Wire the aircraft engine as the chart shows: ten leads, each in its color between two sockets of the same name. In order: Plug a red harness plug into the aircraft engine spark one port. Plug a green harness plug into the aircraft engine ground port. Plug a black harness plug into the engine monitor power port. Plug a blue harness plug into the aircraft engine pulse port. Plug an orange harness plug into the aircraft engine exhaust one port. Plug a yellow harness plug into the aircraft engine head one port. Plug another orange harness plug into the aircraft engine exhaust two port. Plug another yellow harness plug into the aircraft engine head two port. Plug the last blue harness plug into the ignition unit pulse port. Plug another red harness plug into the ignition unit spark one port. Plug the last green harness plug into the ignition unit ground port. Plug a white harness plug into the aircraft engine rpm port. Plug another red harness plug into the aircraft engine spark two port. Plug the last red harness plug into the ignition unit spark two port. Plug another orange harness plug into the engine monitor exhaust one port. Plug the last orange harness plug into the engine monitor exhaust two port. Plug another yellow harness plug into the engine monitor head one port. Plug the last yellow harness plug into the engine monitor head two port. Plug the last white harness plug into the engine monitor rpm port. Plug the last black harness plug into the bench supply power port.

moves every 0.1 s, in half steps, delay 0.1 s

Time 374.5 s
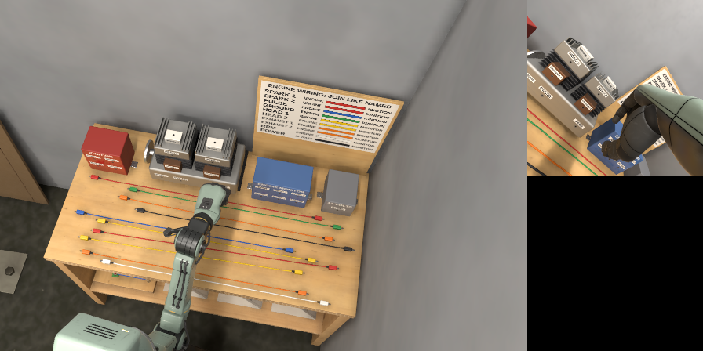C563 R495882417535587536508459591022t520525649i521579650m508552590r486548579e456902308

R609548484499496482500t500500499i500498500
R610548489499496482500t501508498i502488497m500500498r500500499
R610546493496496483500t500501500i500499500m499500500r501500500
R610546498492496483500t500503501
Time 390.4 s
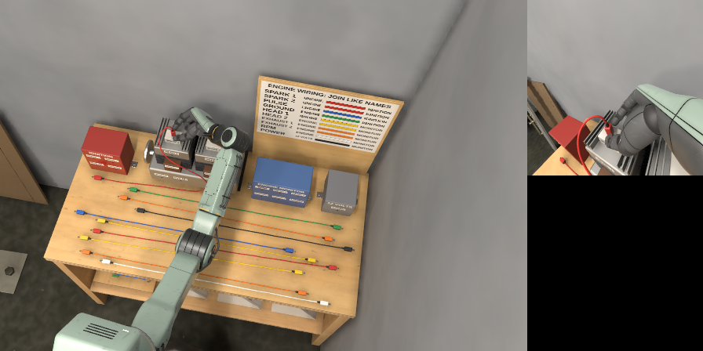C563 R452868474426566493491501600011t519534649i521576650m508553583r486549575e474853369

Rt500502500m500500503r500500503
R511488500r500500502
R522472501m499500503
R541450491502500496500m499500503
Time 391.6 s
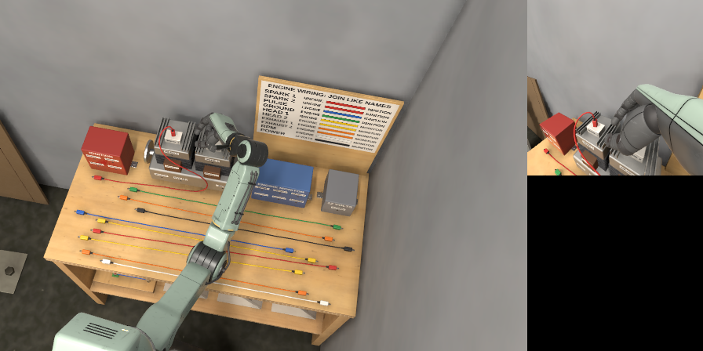C563 R476848455442581510496486599009t520536649i521576650m508552590r486548580e485862358

R581484418514508467500
R591494422512510466500
R598504429511512465500
R602514442509512465500
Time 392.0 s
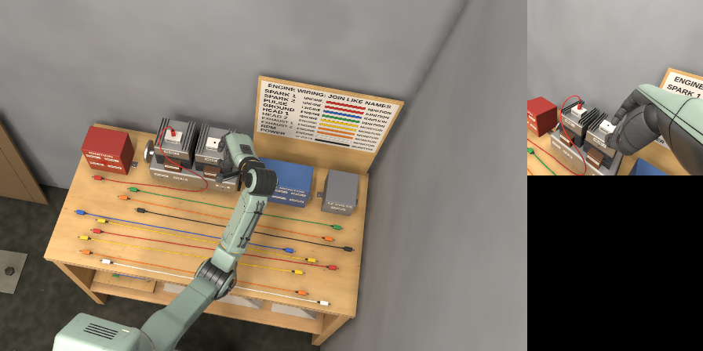C563 R496845438465591524500474597009t519536649i521576650m508552590r486548580e491869348

R604524451504514465500
R606536461502514466500
R609542471500516465500
R607550479497516466500
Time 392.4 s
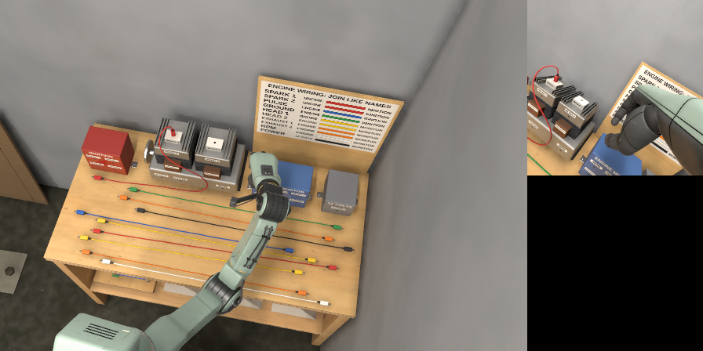C563 R521852428493595531503470595009t519536649i521576650m508552590r486548580e494874340

R606556483496516468500
R601564483494516469500
R598568486491514470500
R597574488491512470500
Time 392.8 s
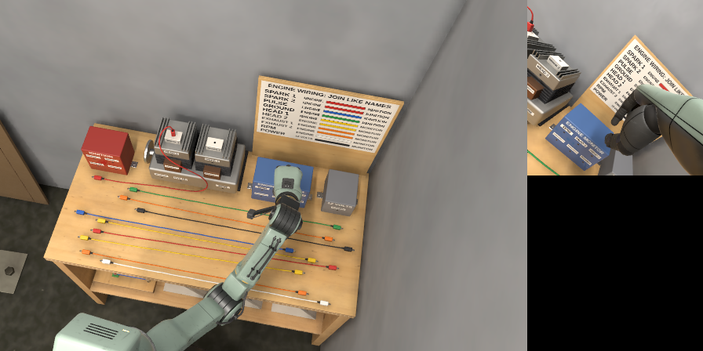C563 R545864424518595527507472596009t519536649i521576650m508552590r486548580e494878334

R594580489489512471500
R589584491488512473500
R585588491486510472500
R582594492483510473500
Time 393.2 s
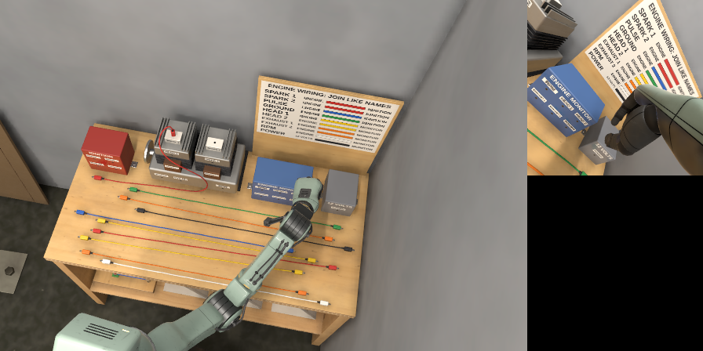C563 R566882421539591516511479597009t519536649i521576650m508552590r486548580e494881331

R579596493483510475500
R577600494482508477500
R571602496481508479500
R558596497484506482500
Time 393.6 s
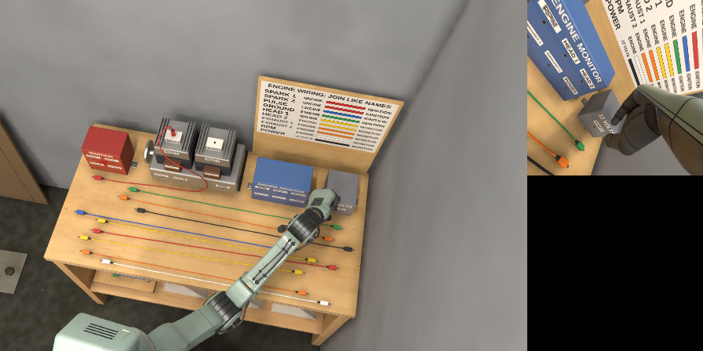C563 R585903419554584500515490598009t519536649i521576650m508552590r486548580e495879331

R540588498487504486500
R522570499
R508550501498500495500
R500526500
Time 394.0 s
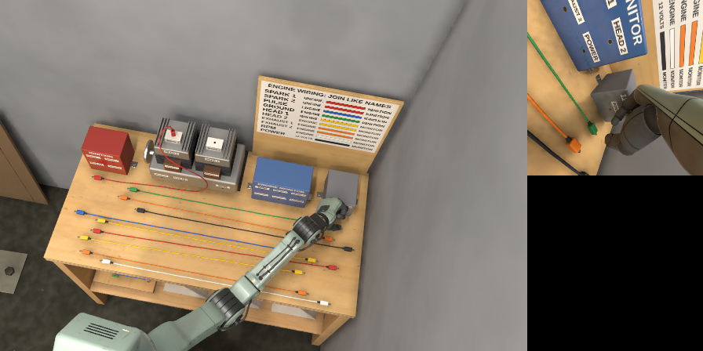C563 R593920418560579492517497598009t519536649i521576650m508552590r486548580e496878332

R497510501
hold
hold
R498512499
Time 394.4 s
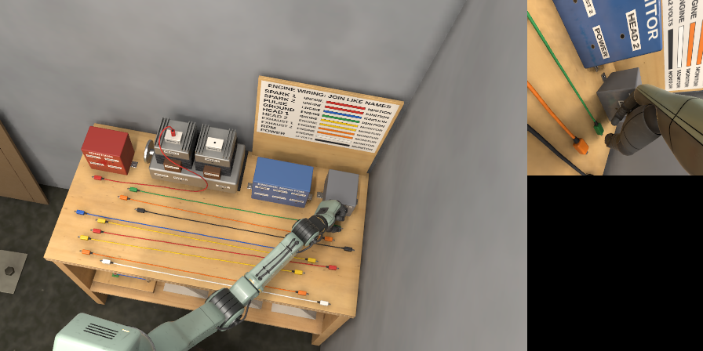C563 R593922418561579492517497599009t519536649i521576650m508552590r486548580e495878332

R498526499
R498530499499500502500
R497524501
R498520499
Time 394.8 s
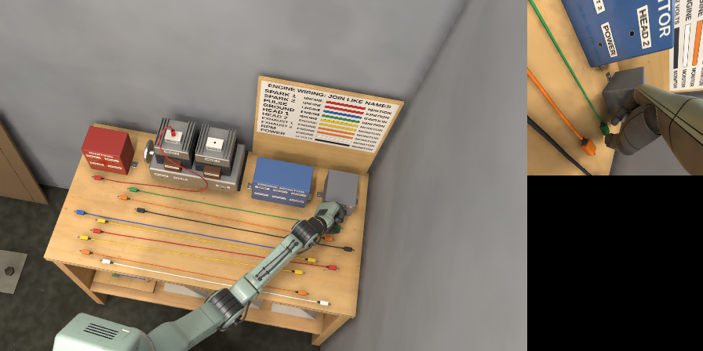C563 R593927418561579492517498599009t519536649i521576650m508552590r486548580e495879332

R500516500
R500510500
Ri499500500
hold
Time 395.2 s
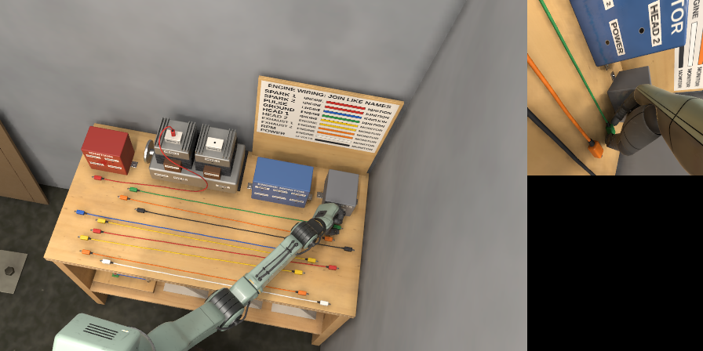C563 R593929418561579492517497599009t518536649i521576650m508552590r486548580e495878332

hold
Rt501504500i500498500
Rt501505500i500496500
Rt501505500
Rt501505500i501495500
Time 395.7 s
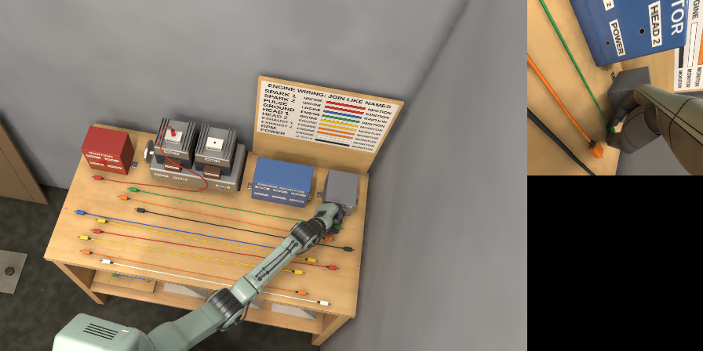C563 R593929418561579492517497599004t519540649i521574650m508552590r486548580e495879332

Rt501505500i501494500
Rt501505500i501494500
Rt501506498i501492497
Rt503519493i504479492m500500497r500500497
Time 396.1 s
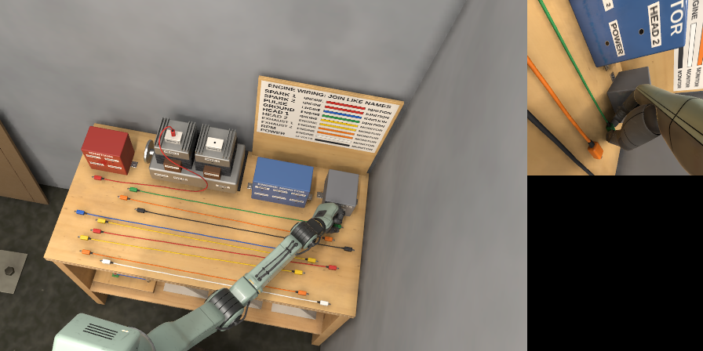C563 R593929418561579492517497599000t519543649i521572651m508552590r486548580e495879332

Rt504531486i506467485m500499496r500500496
Rt505534484i507465483m500500496
Rt505534484i507464482m500500496r500500497
Rt505533485m500500496r500500497
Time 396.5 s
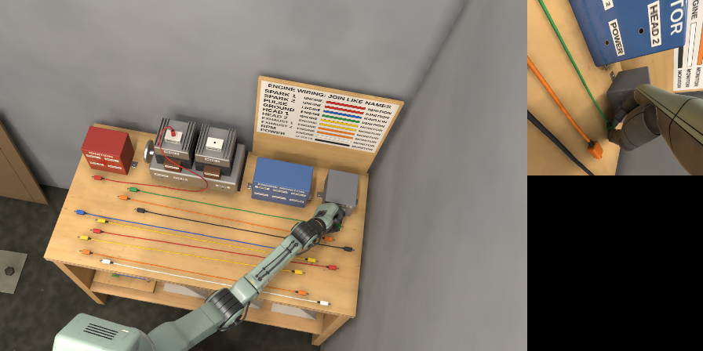C563 R593929418561579492517497599000t518546648i521571650m508553585r487548575e495879332

Rm500500496r500500497
Rt506533485m500500496r500501497
hold
Rm500500496r500501497
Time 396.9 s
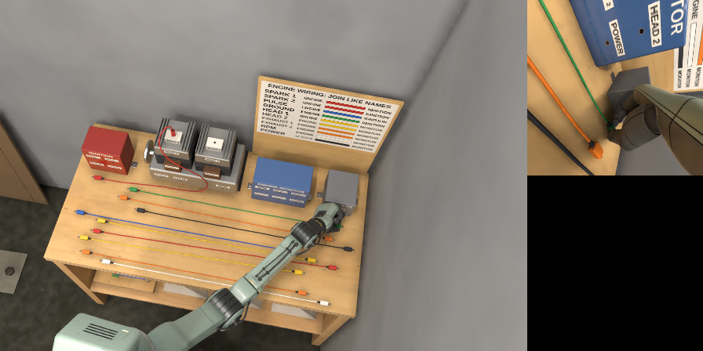C563 R593929418561579492517497599000t518546648i521571650m508553580r486549571e495879332

R500494496
R501472494497496501500t507533485m500501497r500501497
R498440490500486500500t507530486i507466484
R490414478504472500500t505525490i505472488m500501498r500501498
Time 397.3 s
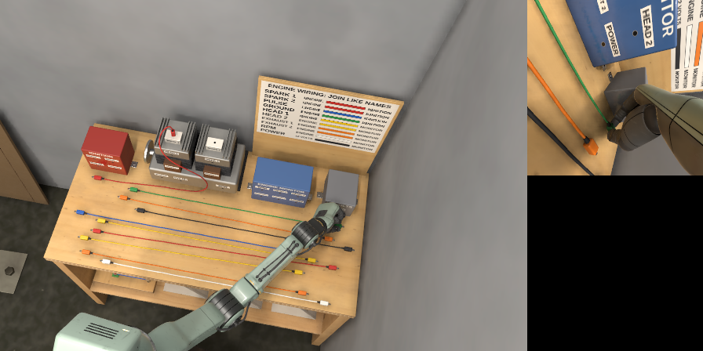C563 R593923417561579495512497599000t518545648i521571650m508554576r486550568e495880330

R478406464506466501500t506528488i506469486r500501499
R468408458509466500500t506532486i506465484
R457416453512466498500t507533485i506464482
R447424446512468497500m500500501
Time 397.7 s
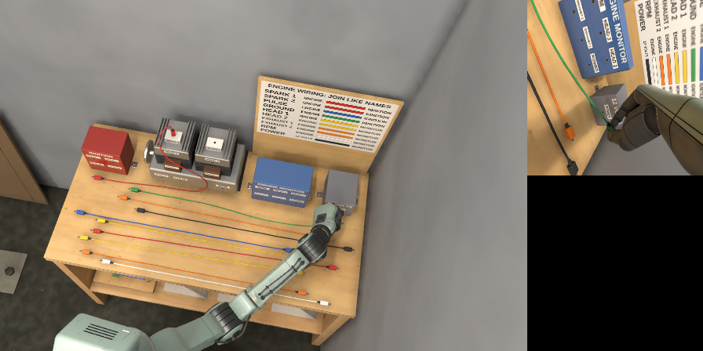C563 R586902409561577517486490598000t518545648i521571650m508554575r486551567e494885321

R436428442514470497500
R426430440516470498500
R420432439515470496500
R414434443515470496500
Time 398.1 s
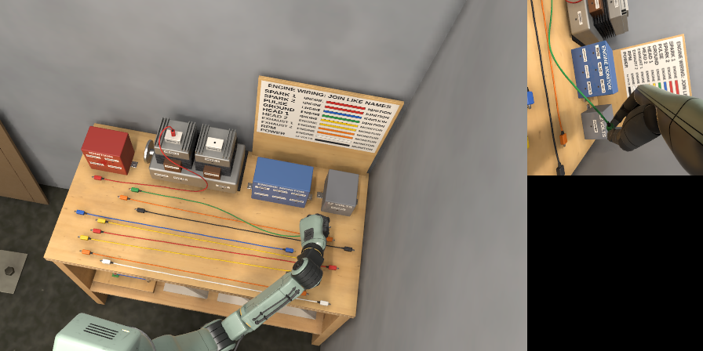C563 R569886396558571539463480591000t518545648i521571650m508554576r486551567e488892309

R409438448515468496500
R402442453513468495500
R397446460512468497500
R392454468511468496500
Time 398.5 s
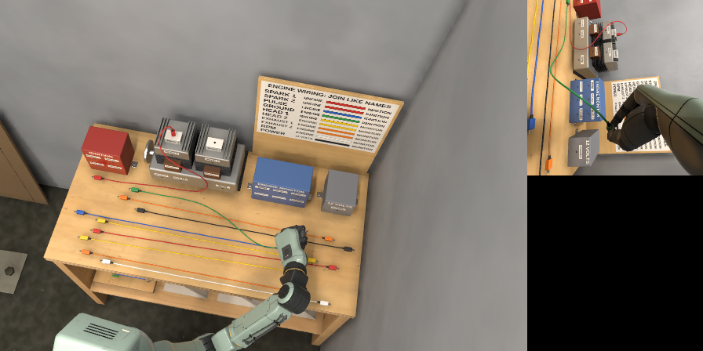C563 R547872387549563560442473577000t518545648i521571650m508554576r486551567e482897302

R388462476511470496500
R385468485508472497500
R381474492506472496500
R379482502504474495500
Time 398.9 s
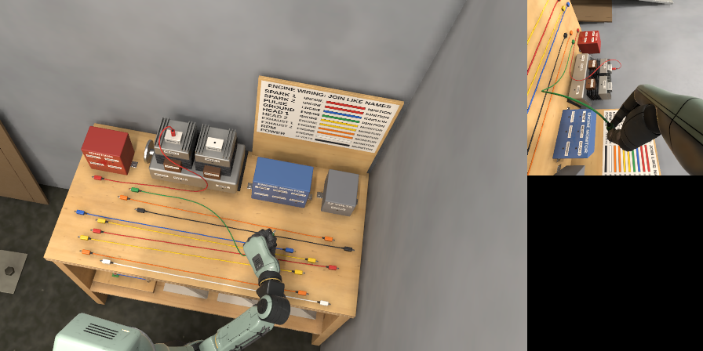C563 R522864383538557573426472561000t518545648i521571650m508554576r486551567e474900298

R376490510503476497500
R377498518502476496500
R379504524500476496500
R381512529499478497500
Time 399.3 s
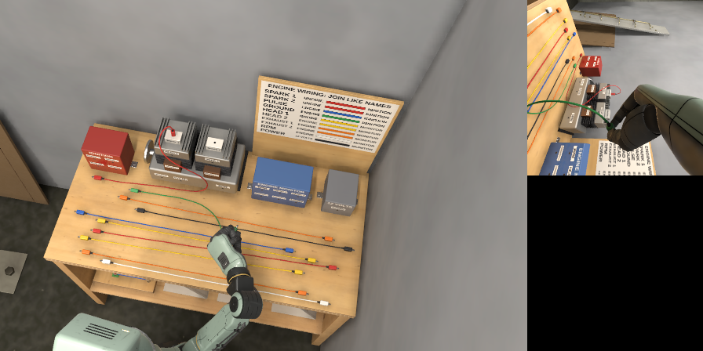C563 R494864387528555579416475547000t518545648i521571650m508554576r486551567e463903297

R385520535496478498500
R388528543494480499500
R392536547494480499500
R397546551491480500500
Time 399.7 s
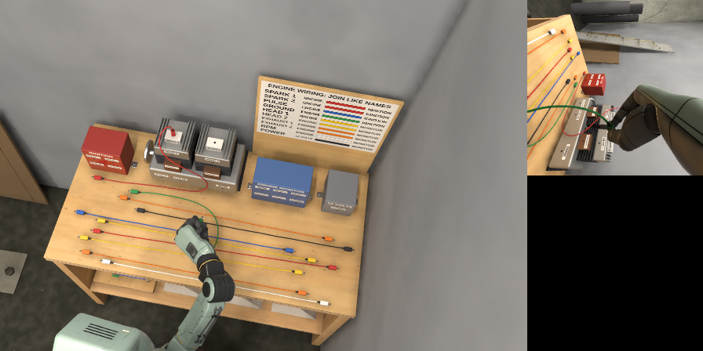C563 R469870396518558580409478536000t518545648i521571650m508554576r486551567e455904296

R402552556490480502500
R408556561488482502500t508533485
R415562566488482502500
R420568568488484503500
